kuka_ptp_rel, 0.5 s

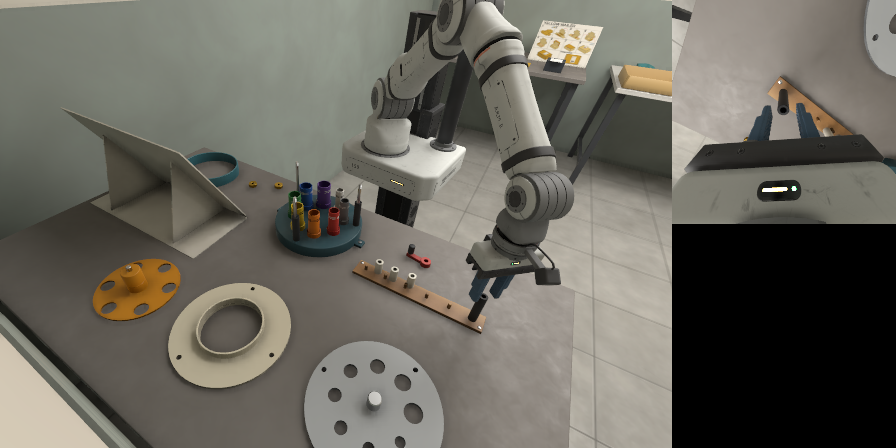R joints -48 45 81 0 54 0, 483 466 95, 0 -1 -100, 75 -66 0, 35. Torso joints 485. Base. Camera 989 458 578, -64 -44 -63, -60 80 5

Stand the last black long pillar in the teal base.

PTP_REL {A1 -0.02, A2 0.98, A3 0.15, A4 0.00, A5 -1.12, A6 0.02}
